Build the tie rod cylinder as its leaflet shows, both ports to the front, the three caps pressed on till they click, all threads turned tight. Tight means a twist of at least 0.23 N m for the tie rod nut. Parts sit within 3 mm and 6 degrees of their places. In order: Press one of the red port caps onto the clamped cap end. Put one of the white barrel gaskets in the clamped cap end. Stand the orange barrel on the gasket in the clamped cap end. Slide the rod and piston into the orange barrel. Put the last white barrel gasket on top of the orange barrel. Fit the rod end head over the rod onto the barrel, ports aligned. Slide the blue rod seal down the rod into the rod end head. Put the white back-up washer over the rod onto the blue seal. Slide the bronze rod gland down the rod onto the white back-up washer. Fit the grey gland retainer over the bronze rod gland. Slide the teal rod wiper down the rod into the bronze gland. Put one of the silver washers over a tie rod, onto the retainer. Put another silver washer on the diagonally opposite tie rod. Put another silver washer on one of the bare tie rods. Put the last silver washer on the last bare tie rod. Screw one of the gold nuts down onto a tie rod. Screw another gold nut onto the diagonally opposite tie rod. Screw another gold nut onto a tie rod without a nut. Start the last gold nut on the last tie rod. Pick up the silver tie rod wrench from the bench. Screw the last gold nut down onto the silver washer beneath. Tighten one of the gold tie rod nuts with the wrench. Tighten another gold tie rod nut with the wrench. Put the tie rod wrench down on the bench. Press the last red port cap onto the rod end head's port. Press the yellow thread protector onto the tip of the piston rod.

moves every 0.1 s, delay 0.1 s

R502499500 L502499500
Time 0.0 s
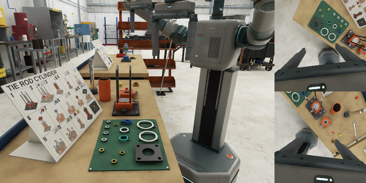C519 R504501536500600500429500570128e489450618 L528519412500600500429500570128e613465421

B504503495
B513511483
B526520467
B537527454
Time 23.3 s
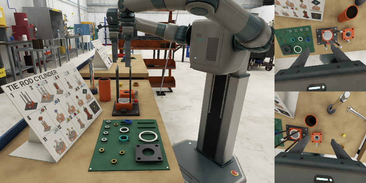C519 R462547534501600501497499600094e483483615 L490538466499600500492500600090e557469413

R466541464e481513459 L526532440500496500500
R468538466e483513461 L523540447500496499500
R472534470 L521545452
R481523479 L520548456500497499500
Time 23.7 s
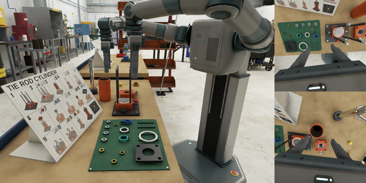C519 R452560523501600501497499600094e478487603 L497550448500600500488500599090e566475398

R490512488 L519549458500497500500
L519550459500497500500
L519549459500497500500
L519550459500497500500
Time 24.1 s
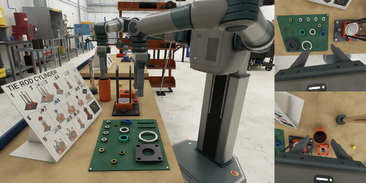C519 R449563520500600500497500600094e477488600 L502564437500600500485500599090e571482391

L518550458e520529478
L518550458499497500500
L518549459
L518546462500497500500
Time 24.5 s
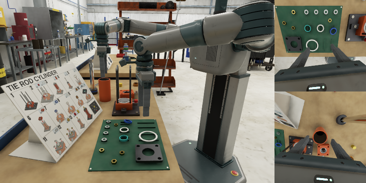C519 R449563520500600500497500600094e477488600 L507582422500600500482500598090e580493382

L516540466
L511528476
hold
hold
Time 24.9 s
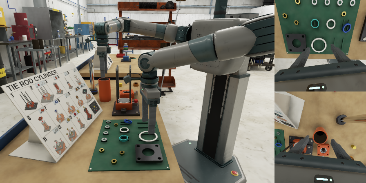C519 R449563520500600500497500600094e477488600 L511592414500600501480499598090e584499378

hold
L501500500
hold
R501502499
R501515499
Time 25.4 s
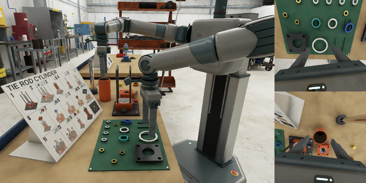C519 R449563520500600500497500600094e477488600 L511593413500600500480500598090e585500378

R501530500
R501538500
R501536500
R501524500
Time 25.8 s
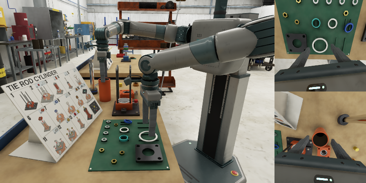C519 R449573520500600500497500600094e476493599 L511593413500600500480500598090e585500378

R502512500
R502504500
hold
hold
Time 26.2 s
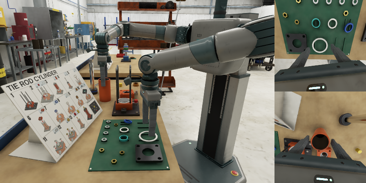C519 R449577520500600500497500600094e476495599 L511593413500600500480500598090e585500378

R501499500500500500460
R501499500500500500460
R501499500500500500460
R501499500500500500490
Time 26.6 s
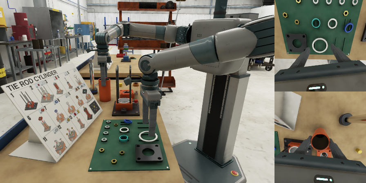C519 R449577520500600500497500600073e476495599 L511593413500600500480500598090e585500378

R501499500500500500490
R501499500500500500490
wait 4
R501490500
R501481500
R502465499e502482499
R503448497
R507432495
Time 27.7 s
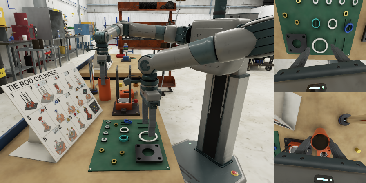C519 R449572520501600500497500600073e476491600 L511593413500600500480500598090e585500378

R509424492
R510421490
R512421488
R513422488e505465486
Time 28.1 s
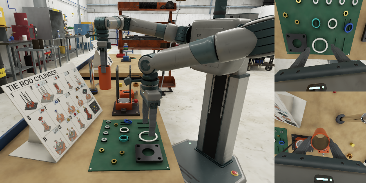C519 R450553518501600501497499600073e477484599 L511593413500600500480500598090e585500378

R514421488e506464485
R514421488e507463483
R515422486e508464480
R518429483e508466478
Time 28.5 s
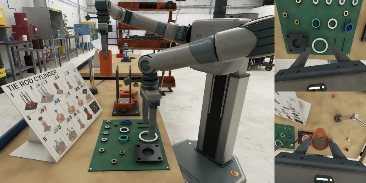C519 R454530515501600501497499600073e479473595 L511593413500600500480500598090e585500378

R522436479e508468475
R528448473e507471472
R533460468e506475470
R539472463e505480467
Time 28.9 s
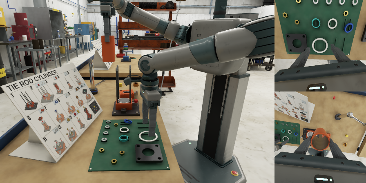C519 R461509507500600500497500600073e482461586 L511593413500600500480500598090e585500378

R542483460e504483465
R542492460e503488465
R540499462e502491466
R533508469e500497472
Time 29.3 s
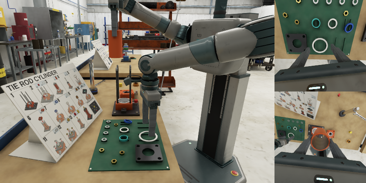C519 R471505497500600500497500600073e483457579 L511593413500600500480500598090e585500378

R526517476e498503479
R517529485e495511487
R510539492e492518493
R505547497e489523497
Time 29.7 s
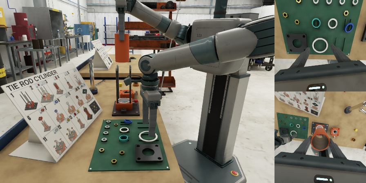C519 R480510488500600500497500600073e483457572 L511593413500600500480500598090e585500378

R503552500e488526499
R503554501e488528499
R503555501e489528499
R502556501e489530498
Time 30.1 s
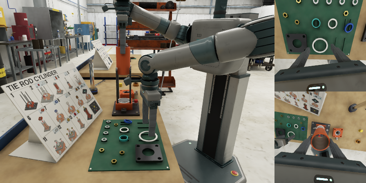C519 R481529487500600500497500600073e479466572 L511593413500600500480500598090e585500378

R502555501e490529497
R502553501e491528496
R502550502e492527496
R502542501e493525496
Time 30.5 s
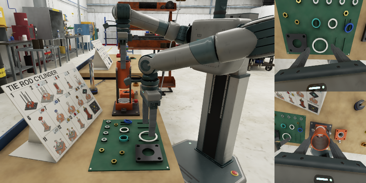C519 R481548487500600500497500600073e476475571 L511593413500600500480500598090e585500378

R502532501e495519496
R502518500e497512496
R502507501e499505496
Re499503499
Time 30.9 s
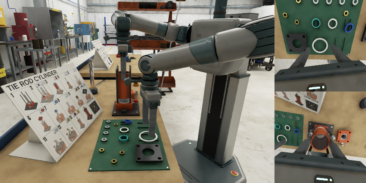C519 R481559487500600500497500600073e474480571 L511593413500600500480500598090e585500378

hold
hold
hold
hold
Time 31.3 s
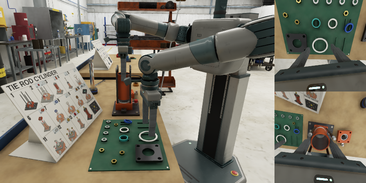C519 R481560487500600500497500600073e474480571 L511593413500600500480500598090e585500378

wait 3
R501496501
hold
hold
R501500501
R502504501
R502507501
R502508501
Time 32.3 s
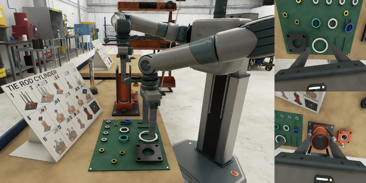C519 R481562487500600500497500600073e474482571 L511593413500600500480500598090e585500378

R501505500e499504498
Re500501497
R501498500
hold
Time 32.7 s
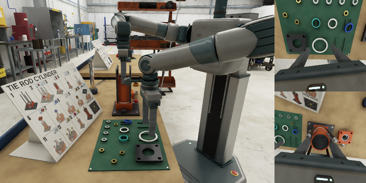C519 R481563487500600500497500600073e474482571 L511593413500600500480500598090e585500378

hold
hold
R501500500500500500514
R501496500
R501480501
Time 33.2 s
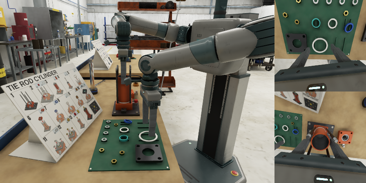C519 R481563487500600500497500600087e474482571 L511593413500600500480500598090e585500378

R501461501
R499441503e508469504
R497432506500500500466
R488438515
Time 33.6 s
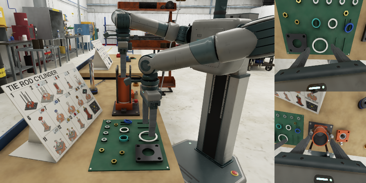C519 R481549487500600500497500600069e476474572 L511593413500600500480500598090e585500378

R478453526
R466472537
R458486546
R453495551e502510541
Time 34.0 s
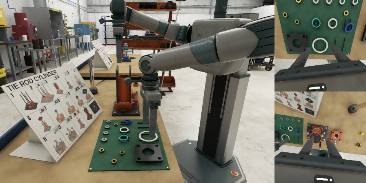C519 R472537497500600500497500600053e477471582 L511593413500600501480500598090e585500378

R452498553e503511540
R451499553e504511538
R452499553e505510535
R451499553
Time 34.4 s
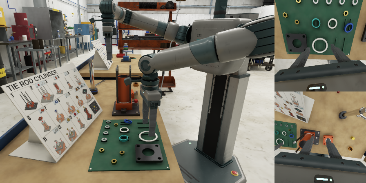C519 R456537513501600500497500600053e479475596 L511593413500600500480500598090e585500378

R451499553
R451499553
R451500553
R451500553
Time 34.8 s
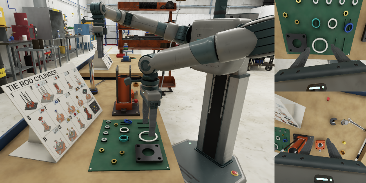C519 R442537528501600500497500600053e480477603 L511593413500600500480500598090e585500378

R452499552e503505512
R455499549
R461498544
R473499530
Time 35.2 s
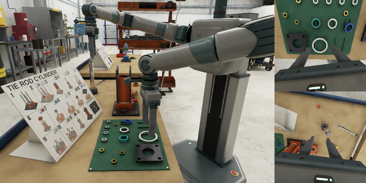C519 R427537544501600500497500600053e481480608 L511593413500600500480500598090e585500378

R486499517
hold
hold
hold
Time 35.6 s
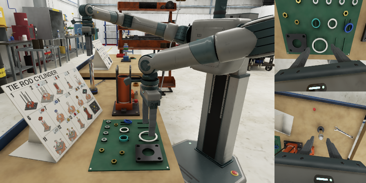C519 R422537550501600500497500600053e482481610 L511593413500600500480500598090e585500378

hold
hold
hold
R502498499
R502498498
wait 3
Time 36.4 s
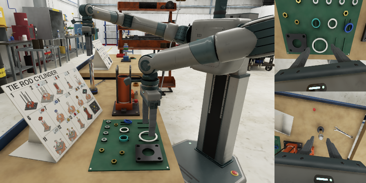C519 R422537550500600500497500600053e482481610 L511593413500600500480500598090e585500378

hold
R502511502
R503525504
R503537505
R503542503
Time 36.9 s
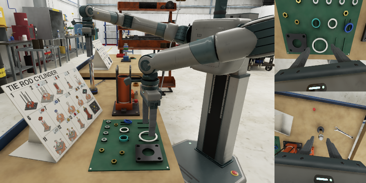C519 R422541550500600500497500600053e482483611 L511593413500600500480500598090e585500378

R502538502
R502531500
R502519500
hold
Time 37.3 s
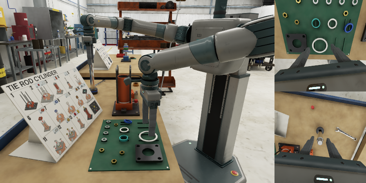C519 R422553551500600500497500600053e481488612 L511593413500600500480500598090e585500378

hold
hold
hold
R501499499500500500460
